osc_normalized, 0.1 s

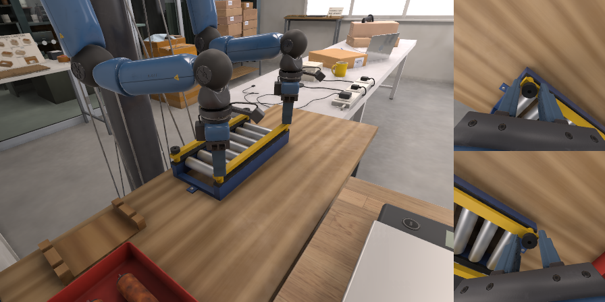R 442 -128 96, 0 0 -100, 66 -75 0, 34. L 449 212 96, 0 0 -100, 46 -89 0, 34. Base. Camera 766 -497 435, -54 66 -52, 79 61 -4

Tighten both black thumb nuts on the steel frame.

[0.000, 0.000, -0.002, 0.000, 0.000, 0.354, 0.28, 0.000, 0.000, 0.000, 0.003, 0.006, 0.354, 0.28, 0.000, 0.000, 0.000]
